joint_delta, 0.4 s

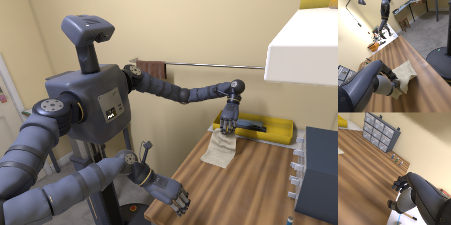R joints 66 64 -88 134 26 -63 84, 463 -178 215, 13 17 -98, 99 4 13, 34, tips 15 23 124, 21 71 125, 4 71 125, -12 72 121, -28 74 109. L joints 48 39 -27 77 92 -102 -68, 533 262 242, -7 -7 -100, 7 99 -7, 0, tips 12 -44 122, 17 -56 126, 4 -57 125, -13 -49 122, -27 -52 109. Torso joints 757. Base. Camera 670 -590 768, -40 81 -44, 91 41 -8

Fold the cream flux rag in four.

R501500500501501499500501t500500500i500500500m500500500r500500500l500500500 L511493502521520499542500t506479490i503518493m501507497r500500500l500500500 B500500500
